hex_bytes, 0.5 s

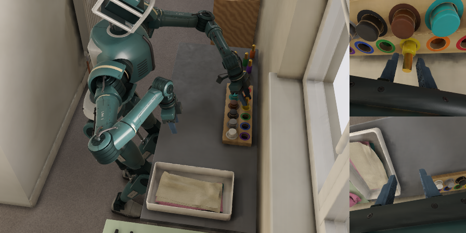R 2 1197 1023, 21 98 -2, 10 0 100, 46. L 327 1328 1285, 41 88 -23, 50 -1 86, 36. Base. Camera 1399, 0 75 67, 100 0 0

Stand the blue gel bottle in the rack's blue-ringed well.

8008008008008008009508B68695537E38147AFABE800800800
